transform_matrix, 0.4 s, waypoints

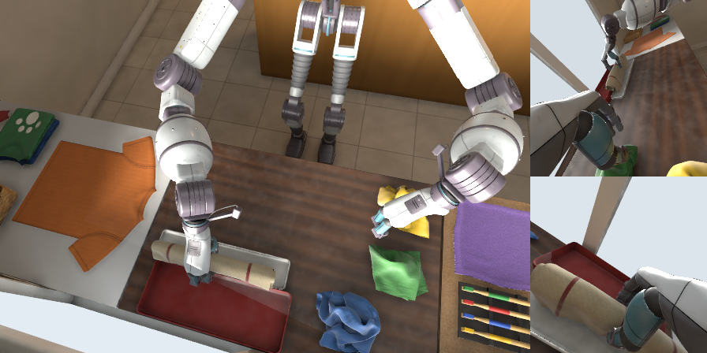R 965 -144 871, -6 0 -100, 100 1 -6, 43, tips 21 21 154, 30 84 155, 6 84 155. L 752 313 942, 0 1 -100, -58 81 1, 30, tips 22 -33 153, 30 -84 155, 6 -83 155. Base. Camera 1101 118 1812, -42 -17 -89, -26 96 -7
right matrix: -0.013 0.998 -0.058 0.965 1.000 0.013 -0.001 -0.144 0.000 -0.058 -0.998 0.871; gripper: 0.043; thumb: 0.021 0.021 0.154; index: 0.030 0.084 0.155; middle: 0.006 0.084 0.155
left matrix: -0.812 -0.584 0.001 0.752 -0.584 0.812 0.010 0.313 -0.007 0.008 -1.000 0.942; gripper: 0.030; thumb: 0.022 -0.033 0.153; index: 0.030 -0.084 0.155; middle: 0.006 -0.083 0.155
base: 0.000 0.000 0.000

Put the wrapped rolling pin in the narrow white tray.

right matrix: -0.003 0.999 -0.047 0.954 1.000 0.003 -0.005 -0.144 -0.005 -0.047 -0.999 0.857; gripper: 0.029; thumb: 0.024 0.058 0.143; index: 0.029 0.060 0.147; middle: 0.006 0.072 0.151
left matrix: -0.812 -0.584 0.002 0.752 -0.584 0.812 0.010 0.313 -0.007 0.007 -1.000 0.943; thumb: 0.021 -0.033 0.154; index: 0.030 -0.083 0.155; middle: 0.006 -0.084 0.155
base: 0.000 0.001 0.001
